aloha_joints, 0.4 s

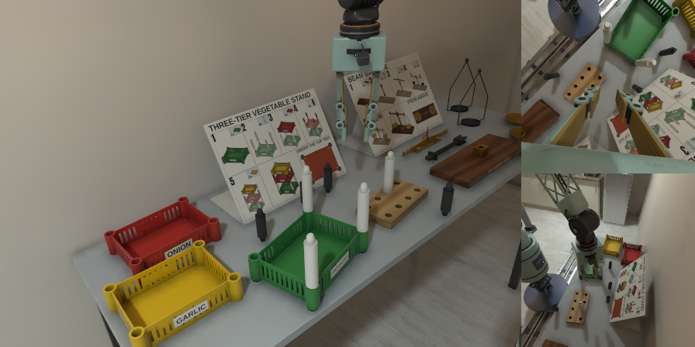R joints 17 26 117 1 37 34, 653 -180 250, 0 1 -100, 78 62 1, 42. Torso joints 149. Base. Camera 21 591 683, 71 -51 -48, -62 -78 -9
[0.288, 0.462, 2.037, 0.025, 0.642, 0.588, 0.24, 0.149, 0.000, 0.000, 0.000]

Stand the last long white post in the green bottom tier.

[0.421, 0.512, 2.024, -0.005, 0.603, 0.481, 0.24, 0.149, 0.000, 0.000, 0.000]
